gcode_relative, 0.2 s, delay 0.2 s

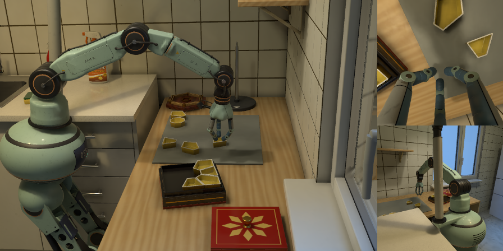R 616 60 106, -8 8 -99, 77 64 -1, 19, tips 0 -17 147, 16 9 147, -15 8 146. Base. Camera 704 -1666 876, -11 92 -38, 99 10 -4

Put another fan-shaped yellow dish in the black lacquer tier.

G91 G1 X0.5 Y33.4 Z-20.9 A1.0 B-0.8 C3.6 S18.6
